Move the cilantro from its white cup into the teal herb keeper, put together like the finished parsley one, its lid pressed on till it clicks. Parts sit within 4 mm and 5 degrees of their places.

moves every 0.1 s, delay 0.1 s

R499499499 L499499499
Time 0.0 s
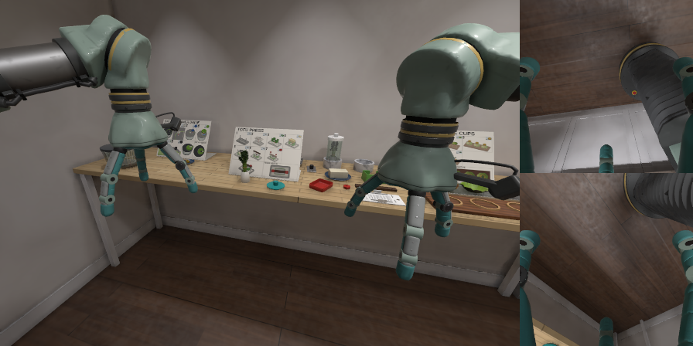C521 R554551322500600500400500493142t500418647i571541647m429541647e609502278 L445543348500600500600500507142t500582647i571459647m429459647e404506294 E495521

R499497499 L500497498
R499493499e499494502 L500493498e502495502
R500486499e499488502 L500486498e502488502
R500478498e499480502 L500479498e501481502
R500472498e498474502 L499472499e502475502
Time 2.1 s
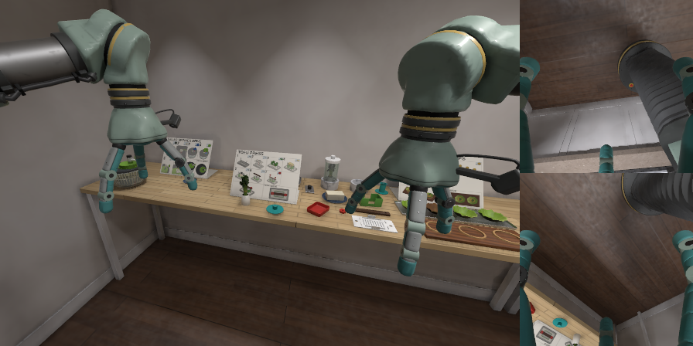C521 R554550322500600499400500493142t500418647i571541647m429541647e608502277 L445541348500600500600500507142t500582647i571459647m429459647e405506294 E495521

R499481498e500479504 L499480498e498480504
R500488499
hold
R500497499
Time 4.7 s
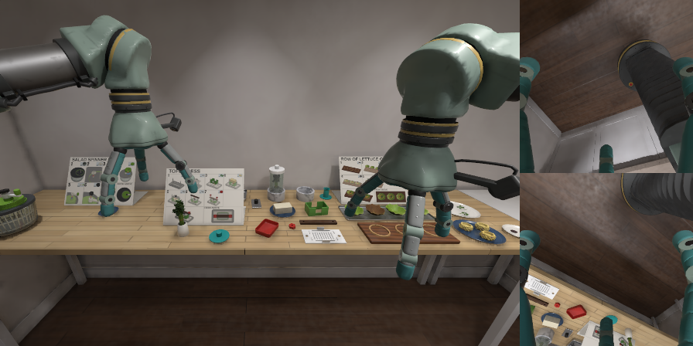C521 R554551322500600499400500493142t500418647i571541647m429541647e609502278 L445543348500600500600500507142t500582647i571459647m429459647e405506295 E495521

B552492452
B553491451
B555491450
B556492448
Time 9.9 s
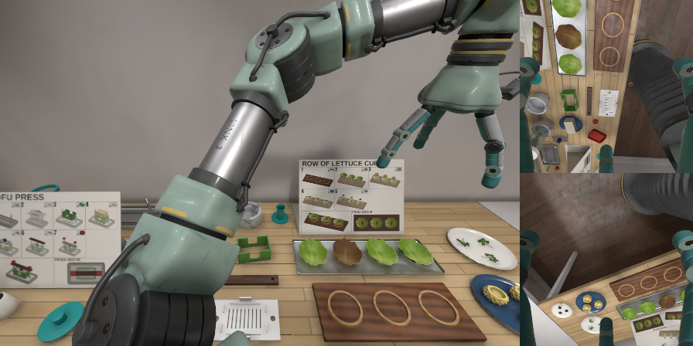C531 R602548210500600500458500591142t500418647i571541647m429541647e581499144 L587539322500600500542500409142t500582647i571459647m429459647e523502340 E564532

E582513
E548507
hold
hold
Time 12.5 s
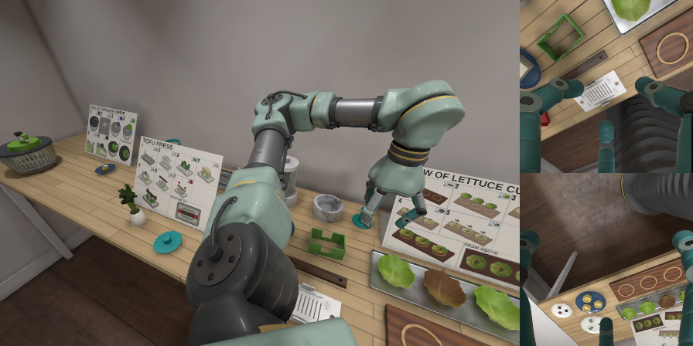C534 R592547181499600500486500599142t500418647i571541647m429541647e553498124 L564588340500600500591500459060t500541647i531482646m469482646e506543376 E580534

L496545554501475500500
L505544555501475500500
L515541555501475500500
L523539554501475500500
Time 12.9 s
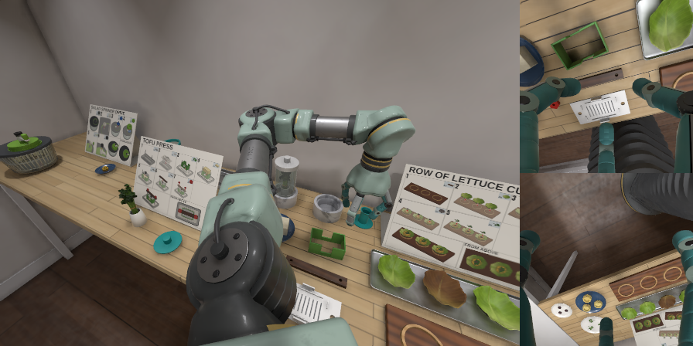C534 R592547181500600500486500599142t500418647i571541647m429541647e553498123 L566602356500600499599500485063t500540646i534480646m466480646e499550377 E580534

L530536553501475500500
L536533552501475500500
L541530550501475499500
L544528549501475499500
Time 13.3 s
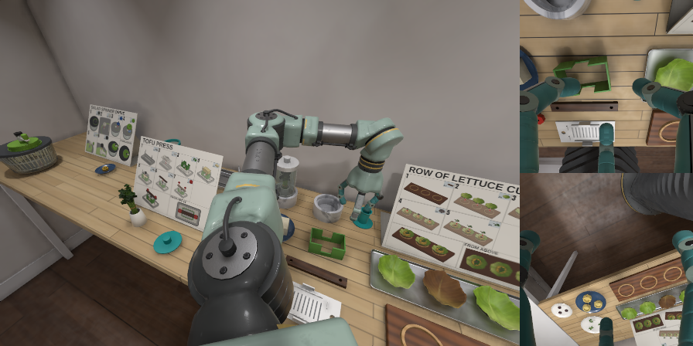C534 R592547181500600500486500599142t500418647i571541647m429541647e553498123 L576614373499600499599501511063t500540646i534480646m466480646e506552377 E580534

L547526547501475499500
L549524545501475499500
L549523540501476499500
L547522536501478499500
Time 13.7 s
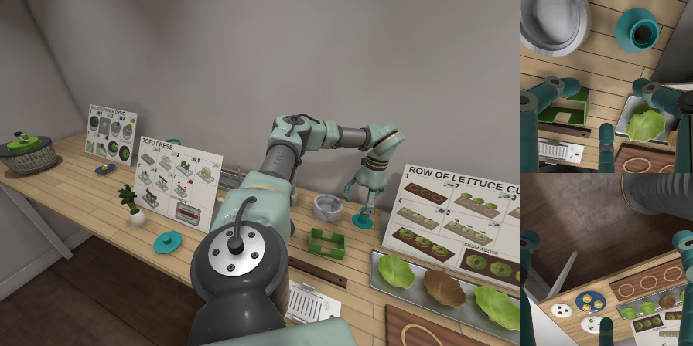C534 R592547181500600500486500599142t500418647i571541647m429541647e552498123 L591622387499600499593501537063t500540646i534480646m466480646e523554372 E580534

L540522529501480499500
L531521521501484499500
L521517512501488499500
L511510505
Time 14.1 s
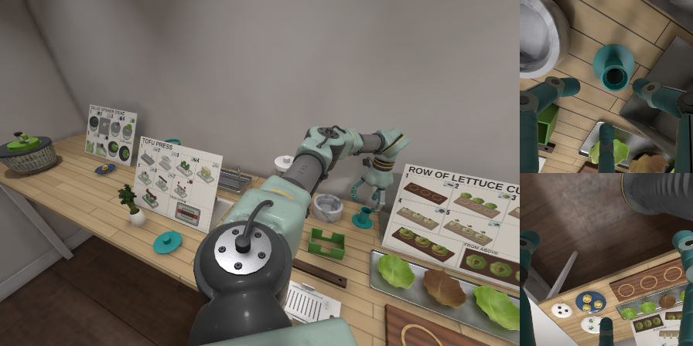C534 R591547181499600500486500599142t500418647i571541647m429541647e552498123 L601629396499600500584501554063t500540646i534480646m466480646e539559365 E580534

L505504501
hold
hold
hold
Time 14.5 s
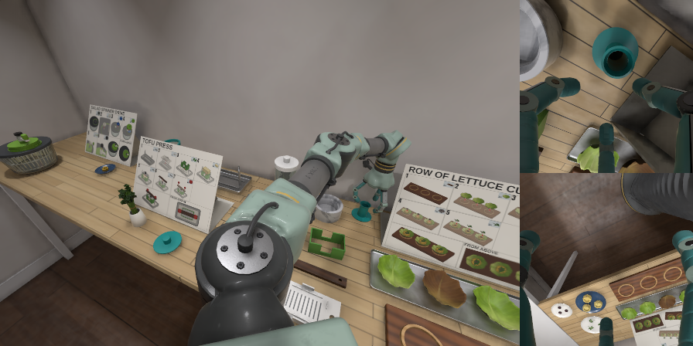C534 R591547181500600500486500599142t500418647i571541647m429541647e552498123 L603631396500600500582500557063t500540646i534480646m466480646e542560363 E580534

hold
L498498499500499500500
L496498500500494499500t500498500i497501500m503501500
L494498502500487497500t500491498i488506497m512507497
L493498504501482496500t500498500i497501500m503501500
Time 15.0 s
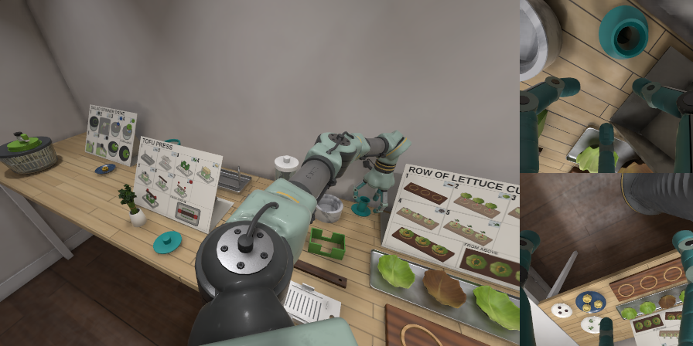C534 R591547181499600500486500599142t500418647i571541647m429541647e552498123 L603631397500600500581500559060t500538646i533481646m467481646e540560364 E580534

L492498505501478496500t500490498i489507497m511506497
L492498505501476496500t500502501i504498502m496498502
L492498505500475496500t500503501
L493498505500475495500
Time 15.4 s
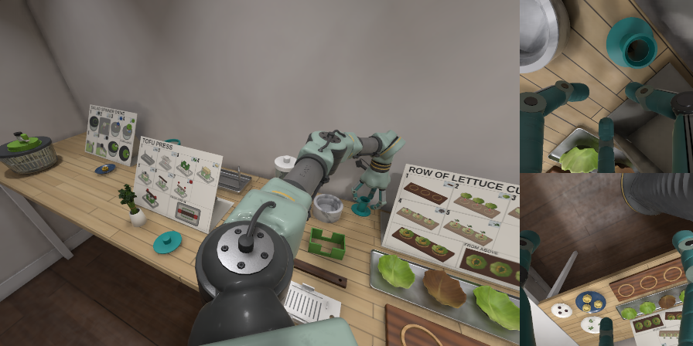C534 R591547181500600500486500599142t500418647i571541647m429541647e552498123 L601631398504600501565496576048t500533646i527484646m473484646e536561367 E580534

L494498505500476495500
L495498505500476495500
L497498505500475495500
L498498505500475496500
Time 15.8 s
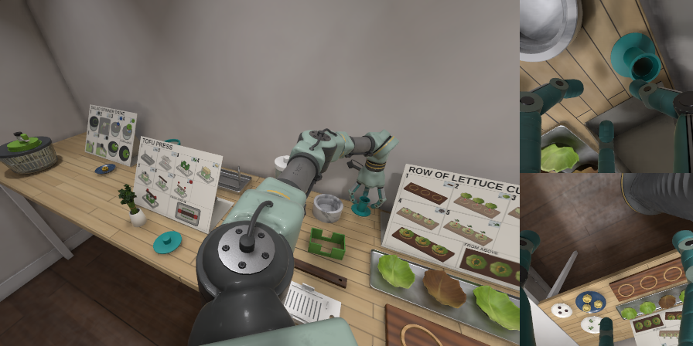C534 R592547181499600500486500599142t500418647i571541647m429541647e552498123 L600631401509600503543494590056t500536647i531482647m469482647e531561369 E580534

L499498505501475496500
L500498505501476496500e498498500
L500498504501476495500
L500497505500475495500
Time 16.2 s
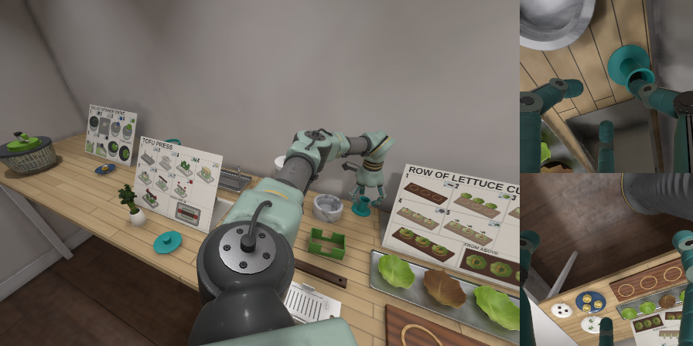C534 R592547181499600500486500599142t500418647i571541647m429541647e552498123 L600631403512599506517492598056t500536647i531482647m469482647e529561369 E580534

L500498505500475495500
L501498505500475496500
L503499506500475496500
L507499506501476496500
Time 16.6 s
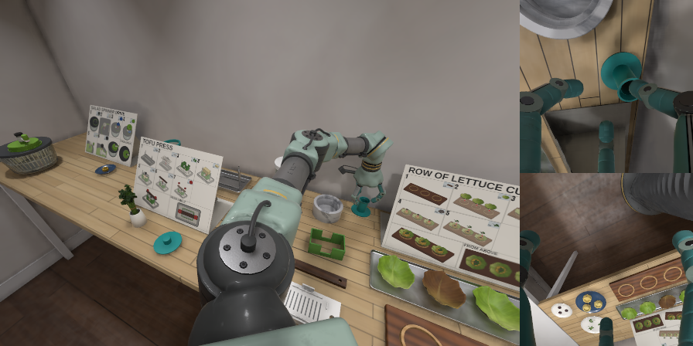C534 R592548181500600500486500599142t500418647i571541647m429541647e552498123 L601632405515598509490492599056t500536647i531482647m469482647e529562370 E580534

L509500507501476495500
L511500508501475495500
L511501509500475495500
L512501508500475495500
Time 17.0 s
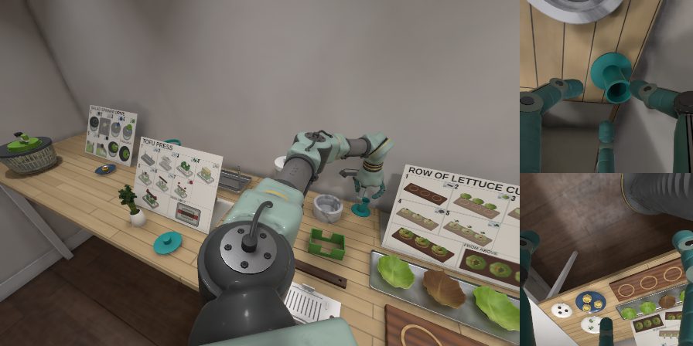C534 R592548181499600500486500599142t500418647i571541647m429541647e552498123 L604632408516598514464493593056t500536647i531482647m469482647e532563368 E580534

L512502508500476496500
L510507506501481497500
L506514504501486498500
L503521501
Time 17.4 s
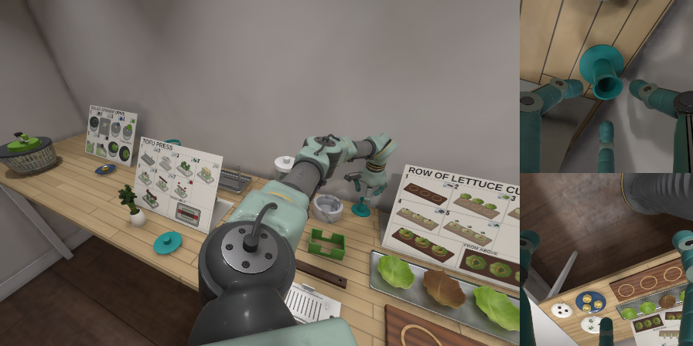C534 R592548181500600500486500599142t500418647i571541647m429541647e552498123 L608634410516597518443495582056t500536647i531482647m469482647e538565365 E580534

L500525500
L499526499
L498524499
L499517498
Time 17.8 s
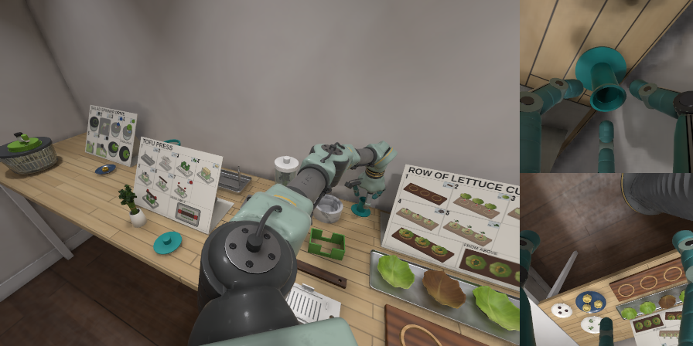C534 R591548181500600500486500599142t500418647i571541647m429541647e552498123 L608642411516597519439495579056t500536647i531482647m469482647e541570362 E580534

hold
hold
hold
L498498498
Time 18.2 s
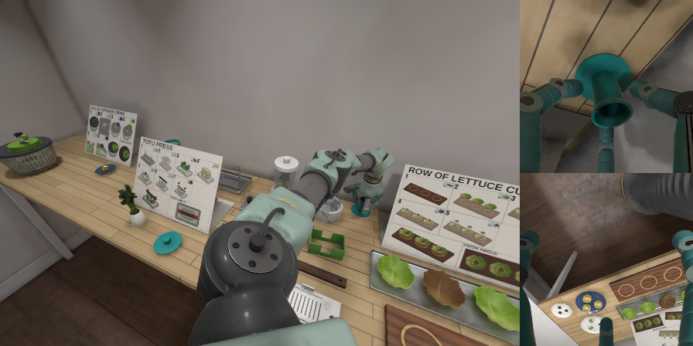C534 R591548181499600500486500599142t500418647i571541647m429541647e552498123 L609645411516597519439495579056t500536647i531482647m469482647e541572362 E580534

hold
Lt500496500i496502500m504502500
Lt500488500i489506500m511506500
Lt500488500i489506500m511506500
Lt500488500i489507500m511506500
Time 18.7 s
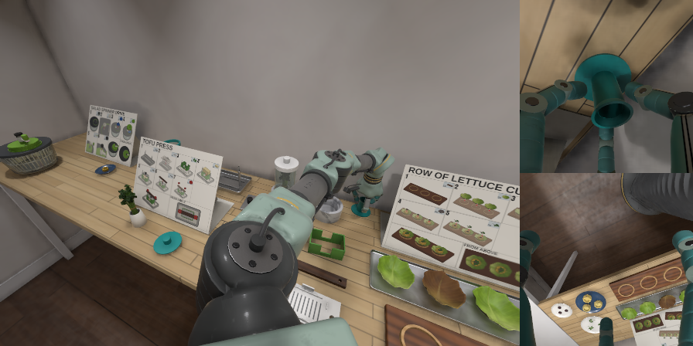C534 R591548181499600500486500599142t500418647i571541647m429541647e552498123 L608646411516597519439495579037t500526647i523486647m477487647e541572362 E580534

Lt500497499i496502498m504502498
Lt500494497i492505496m509506495
Lt500489494i486508492m515510491
Lt500486494i484509492m517511492
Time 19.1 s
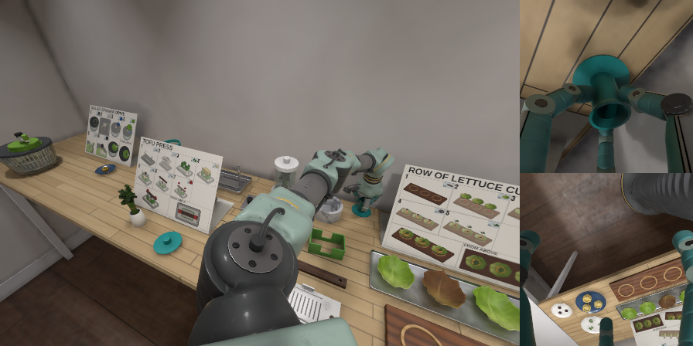C534 R591548181499600500486500599142t500418647i571541647m429541647e552498123 L608646411516597519439495579029t500523646i519489646m481488646e541572362 E580534

L498496498i484509492m516511492
L497487498t500486494
L494475498i484509492m516511491
L489463497i483509491
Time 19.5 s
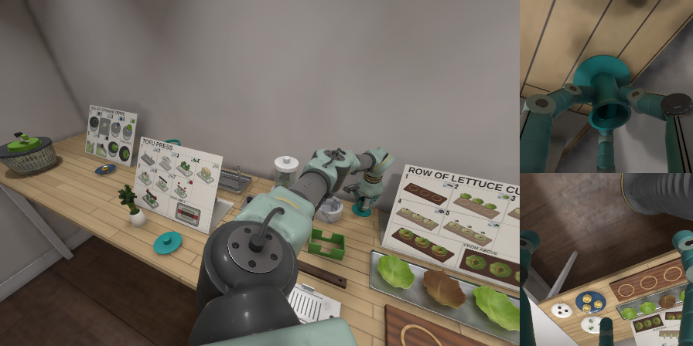C534 R591548181499600500486500599142t500418647i571541647m429541647e552498123 L608643411516597519439495579028t500523646i519489646m481488646e540570363 E580534

L482456497t500485494m517512491
L475453496i483510491
L470455496
L463464495
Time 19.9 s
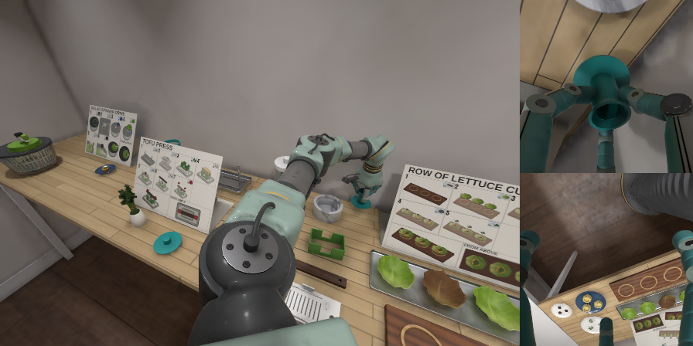C534 R591548181499600500486500599142t500418647i571541647m429541647e552498123 L602630411517597519439495579028t500523646i519489646m481489646e529562370 E580534

L456474495
L451485495
L448493495
L447498494
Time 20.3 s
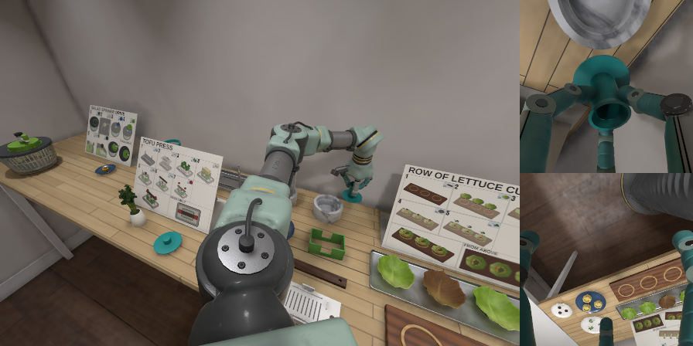C534 R592548181499600500486500599142t500418647i571541647m429541647e552498123 L589624410516597519439495579028t500523646i519489646m481489646e512558375 E580534

L447500494
L453500495
L461500495
L474499496t500485493i482509491m516513491
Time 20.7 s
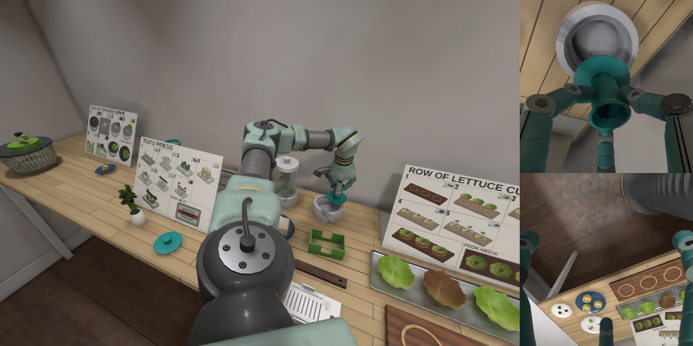C534 R592548181500600500486500599142t500418647i571541647m429541647e553498123 L574625409517597519439495579028t500523646i519489646m481489646e497558377 E580534

hold
hold
hold
hold
